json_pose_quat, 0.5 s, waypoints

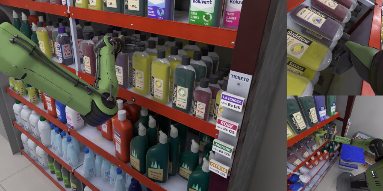R 602 -454 233, 55 -81 -18, 83 56 0, 28, tips 17 24 124, 22 68 126, 4 68 125, -13 61 121. Base. Camera -434 -622 534, 88 13 -46, 14 -99 0
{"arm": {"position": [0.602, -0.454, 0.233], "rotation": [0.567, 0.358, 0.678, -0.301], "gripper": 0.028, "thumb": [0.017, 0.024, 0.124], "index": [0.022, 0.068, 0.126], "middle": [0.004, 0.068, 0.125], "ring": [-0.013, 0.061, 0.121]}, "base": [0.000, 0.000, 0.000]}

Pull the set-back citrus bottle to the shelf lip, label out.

{"arm": {"position": [0.593, -0.448, 0.236], "rotation": [0.570, 0.352, 0.680, -0.297], "gripper": 0.014, "thumb": [0.016, 0.047, 0.118], "index": [0.021, 0.050, 0.121], "middle": [0.005, 0.062, 0.123]}}
